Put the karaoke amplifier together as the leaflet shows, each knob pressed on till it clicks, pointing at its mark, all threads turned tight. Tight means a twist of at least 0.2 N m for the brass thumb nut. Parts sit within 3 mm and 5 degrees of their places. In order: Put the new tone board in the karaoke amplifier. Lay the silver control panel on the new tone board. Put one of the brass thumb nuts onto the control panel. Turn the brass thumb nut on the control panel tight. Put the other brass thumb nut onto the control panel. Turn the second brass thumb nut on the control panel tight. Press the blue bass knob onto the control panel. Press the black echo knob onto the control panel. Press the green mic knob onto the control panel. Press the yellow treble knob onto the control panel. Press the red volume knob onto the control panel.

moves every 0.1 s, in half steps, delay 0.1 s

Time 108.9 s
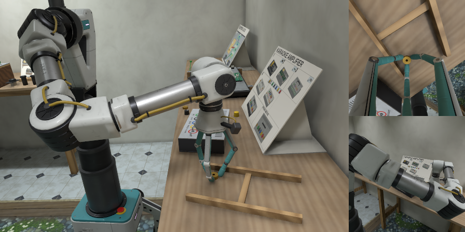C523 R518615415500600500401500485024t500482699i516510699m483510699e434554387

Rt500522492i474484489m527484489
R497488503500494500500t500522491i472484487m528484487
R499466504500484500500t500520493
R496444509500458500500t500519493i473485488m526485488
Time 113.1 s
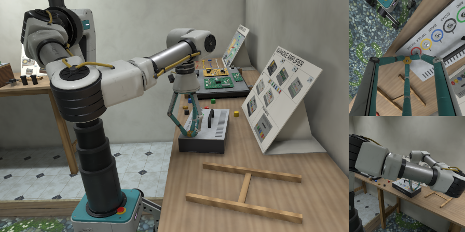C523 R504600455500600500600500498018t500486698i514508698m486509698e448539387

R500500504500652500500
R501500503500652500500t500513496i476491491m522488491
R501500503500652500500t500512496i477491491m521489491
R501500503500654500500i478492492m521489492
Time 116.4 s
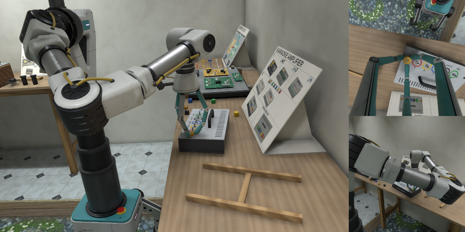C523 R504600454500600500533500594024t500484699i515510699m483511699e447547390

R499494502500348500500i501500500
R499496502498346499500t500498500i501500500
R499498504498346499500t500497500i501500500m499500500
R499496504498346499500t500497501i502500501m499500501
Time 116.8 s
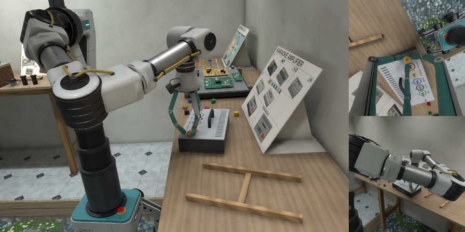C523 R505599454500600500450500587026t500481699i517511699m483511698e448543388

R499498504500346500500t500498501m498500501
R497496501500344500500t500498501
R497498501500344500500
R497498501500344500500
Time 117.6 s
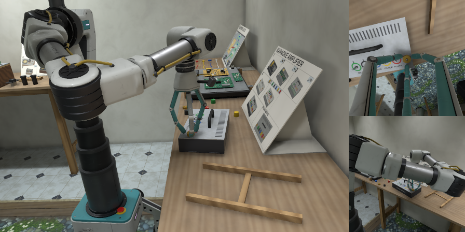C523 R505599454500600500424500434031t500478700i519511700m481511699e448537387

R497498503498346499500
R499496502500346500500
R497498501500344500500e495478492
R497498501499344502500
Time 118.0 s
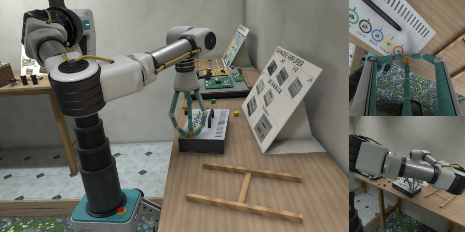C523 R505599454500600500502500400031t500478700i519511700m481511699e449535386

R497498503499344502500
R499498504500346500500
R499498504500346500500
R499496502500346500500
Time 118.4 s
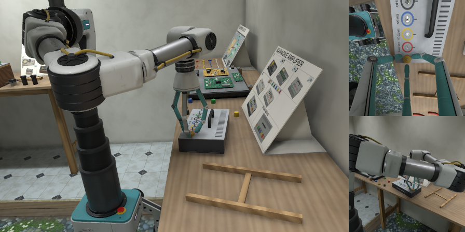C523 R505599454500600500579500439031t500478700i519511700m481511699e449532386

R499498502500344500500
R499502502499344502500
R499504502500372500500
R499502502500420500500
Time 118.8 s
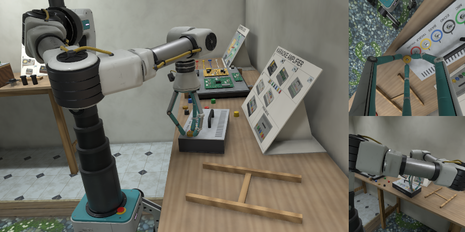C523 R505599454500600500598500522031t500478700i519511700m481511699e449531385

R497500503500464500500
hold
hold
hold
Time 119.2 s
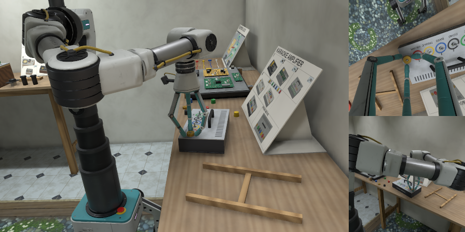C523 R505600454500600500589500545031t500478700i519511700m481511699e449531385

R499500502t500503500i497498500m502499500
R499502502t500506500i496497500m504498500
Ri496498500
Rt500503499i496498499m503498499
Rt500507497i489494496m509494497
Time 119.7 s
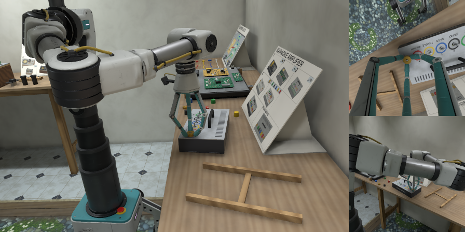C523 R505600454500600500589500545023t500483700i516509700m484509699e449531385

R497500501498508499500t500504498i494496497m505497498
R497498501498548499500t500505499i492495497m507496498
R497498501500596500500t500507498i489494496m509495497
R499498502500634500500t500508497i486493495m511493496
R499498502501650498500i486494495
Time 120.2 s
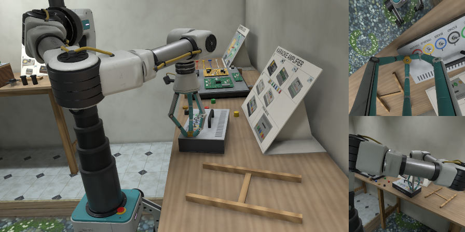C523 R505600454500600500597500525020t500485699i515507699m486509699e449531386

R499498504501654498500t500507498
R499498502501654498500t500510497i482494494m512492495e493506497
R499498502500654500500t500513496i479492493m516490494
R499498502500654500500t500514495i478491492m517489493
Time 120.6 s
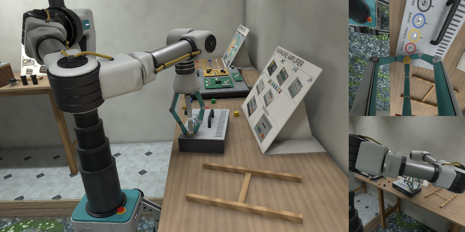C523 R505601454500600500582500443019t500485698i515507699m486508699e448533386

R497498501500656500500m517490493
R497496501500656500500i480492492
R497496501500656500500
R497498501500654500500
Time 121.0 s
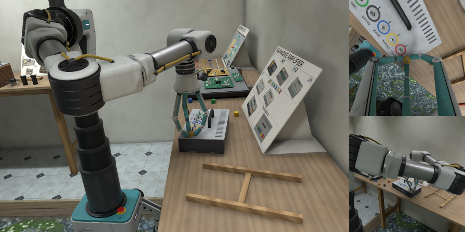C523 R505601455500600500508500400019t500485698i515507699m486508698e448535386

R497496501500654500500
R497496501498654499500
R497496501498656499500
R497496501500656500500
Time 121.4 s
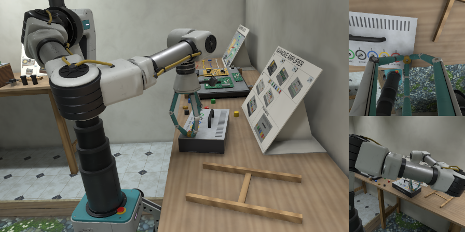C523 R505601455500600500428500430019t500485698i514507699m486508698e448538387

R497496501500656500500
R497496501500654500500t500513496i479493493m518491493e494510500
R497496501500654500500
R497496503500654500500
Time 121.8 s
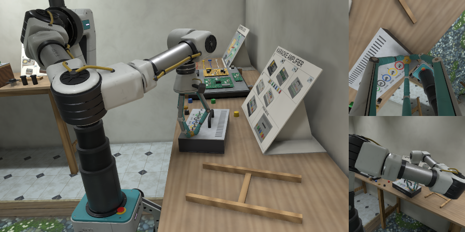C523 R505601454500600500401500511019t500485698i514507699m486507698e448541388

R497496503500656500500
R497496503500656500500t500512496i481492493
R497496503498656499500m517492493
R497496503498654499500
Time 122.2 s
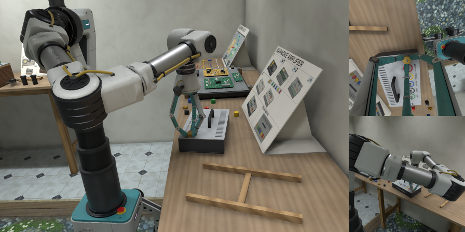C523 R505601454500600500446500584019t500485698i514507699m486508699e447543388

R497496503500654500500t500511497i482493494
R497496503501646498500
R497496501500606500500
R499496504500558500500
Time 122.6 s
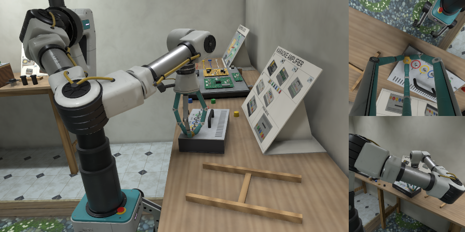C523 R505601454500600500529500596019t500485698i514508699m485508699e447547390

R499496504500522500500t500507498i485494495m513494495
Rt500504499i489496496m510496497
Rm509496497
Rt500504499i489497497
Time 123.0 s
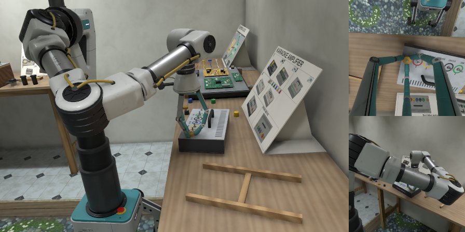C523 R505601454500600500553500585019t500485699i514508699m485509699e447548390

Rt500502499i495498498m505498498
R499492502t500501500i499500500m501500500
R499488502500474500500t500499500i501500500m499500500
R499486502500426500500t500499500i501501500m499501500
R499490502498382499500t500498500i502501500m498501500
R497494501498356499500t500497500i502502500m498502500
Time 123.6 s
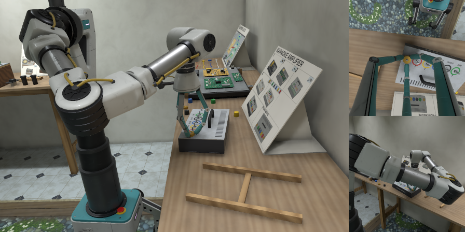C523 R505599454500600500541500591023t500483699i516508700m484509699e447547390

R497496503498348499500t500497500i503502500m499501500
R497498503499346502500t500497500m499501500
R499498502499346502500
R499498502499346502500m499500500
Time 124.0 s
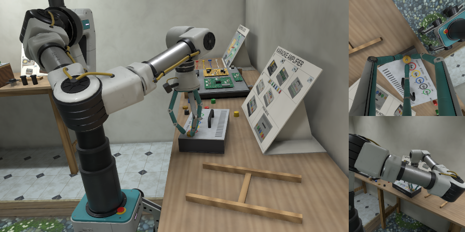C523 R505599454501600500460500592029t500479699i519511700m482511699e447544389

R499496502500346500500
R497498503500344500500
R497498501500344500500
R499498502500344500500
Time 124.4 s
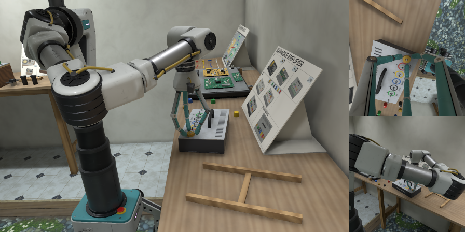C523 R505599454500600500404500528031t500478699i519511700m481511699e448541388

R499498502500346500500
R499498504500346500500
R499496504500346500500e497478490
R497498503500346500500
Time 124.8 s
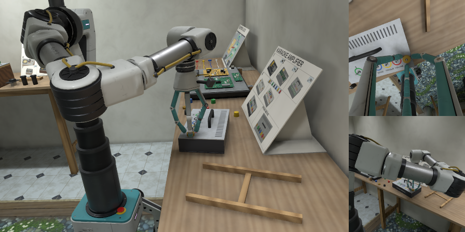C523 R505599454500600500418500443031t500478699i519511700m481511699e448538387

R497496501500346500500
R497498501500344500500
R499496502500344500500
R499498502500344500500
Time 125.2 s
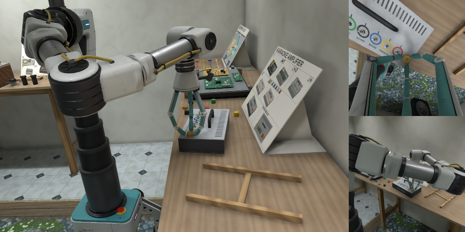C523 R505599454500600500491500400031t500478699i519511700m481511699e449535386

R499498502500346500500
R497498501500346500500
R499496502500346500500
R499498504500346500500
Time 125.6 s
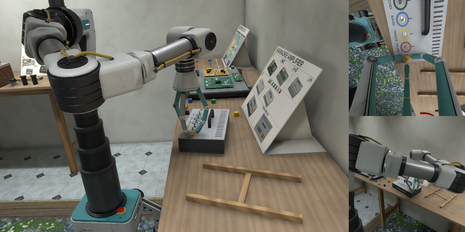C523 R505599454500600500572500430031t500478699i519511700m481511699e449533386

R499500504498346499500
R499502502498346499500
R497502501498370499500
R497502501499418502500
